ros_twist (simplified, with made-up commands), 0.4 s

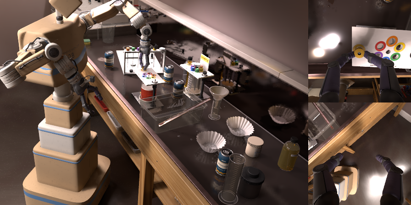R 414 -421 249, 54 17 -82, 3 -98 -18, 84, tips 0 -51 146, 0 50 146. L 463 184 196, 0 0 -100, 70 -71 0, 17, tips 0 17 145, 0 -17 146. Base. Camera 970 -1657 1059, -19 84 -50, 96 26 7

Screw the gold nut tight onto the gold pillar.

right_twist: {linear: {x: 0.001, y: 0.001, z: 0.000}, angular: {x: 0.00, y: 0.00, z: 0.00}}
right_gripper: {position: 0.084}
right_thumb: {thumb_x: 0.000, thumb_y: 0.000, thumb_z: 0.000}
right_index: {index_x: 0.000, index_y: 0.000, index_z: 0.000}
left_twist: {linear: {x: 0.001, y: 0.001, z: -0.001}, angular: {x: 0.00, y: 0.00, z: 0.00}}
left_gripper: {position: 0.026}
left_thumb: {thumb_x: 0.000, thumb_y: 0.071, thumb_z: 0.028}
left_index: {index_x: 0.000, index_y: -0.099, index_z: 0.047}
cmd_vel: {linear: {x: 0.000, y: 0.000}, angular: {z: 0.000}}
